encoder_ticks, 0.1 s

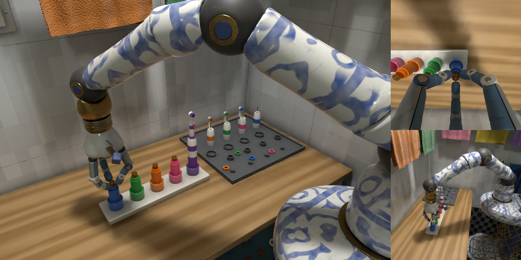R joints -39 53 -7 68 6 60 -29, 538 335 103, -1 -1 -100, 50 87 -2, 18, tips 0 -17 146, 15 9 146, -15 8 147. Torso joints 578. Base. Camera -53 477 567, 72 -48 -50, -56 -83 -2
1608,2655,1973,2820,2115,2730,1724,18,0,-17,146,15,9,146,-15,8,147,578,0,0,2048

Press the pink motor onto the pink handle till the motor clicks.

1611,2646,1973,2801,2113,2759,1724,29,0,-23,146,20,12,146,-20,11,147,578,0,0,2048
